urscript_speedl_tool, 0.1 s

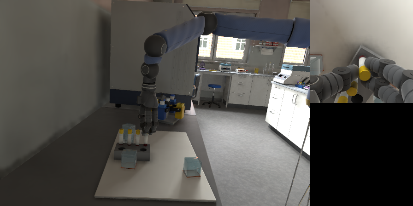R -16 341 901, -1 100 0, 48 0 -88, 3, tips 0 -14 176, 15 14 178, -15 10 177. Base. Camera 463, 2 24 97, 100 -7 0

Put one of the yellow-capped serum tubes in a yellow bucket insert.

speedl(in_tool([0.011, -0.008, -0.154, 0.00, 0.00, 0.00]), a=5)
rq_move(255)
set_thumb([0.000, 0.000, 0.000])
set_index([0.000, 0.000, 0.000])
set_middle([0.000, 0.000, 0.000])
set_base([0.000, 0.000, 0.00])
